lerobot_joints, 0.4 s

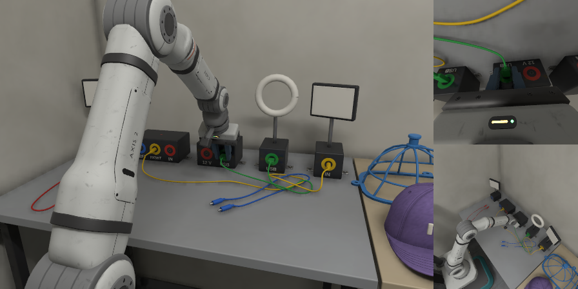R joints -5 26 98 4 28 -5, 698 59 52, 46 7 -89, -11 99 2, 26. Torso joints 318. Base. Camera -197 -316 417, 87 38 -32, 40 -92 -2
{"j1.pos": -4.5, "j2.pos": 26.4, "j3.pos": 98.2, "j4.pos": 4.4, "j5.pos": 27.9, "j6.pos": -5.0, "grip.pos": 24, "t1.pos": 317.7, "forward.pos": 0.0, "left.pos": 0.0, "turn_left.pos": 0.0}

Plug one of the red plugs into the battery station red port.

{"j1.pos": -7.2, "j2.pos": 18.7, "j3.pos": 103.3, "j4.pos": 1.9, "j5.pos": 30.8, "j6.pos": -0.9, "grip.pos": 31, "t1.pos": 317.7, "forward.pos": -0.1, "left.pos": 0.0, "turn_left.pos": 0.0}
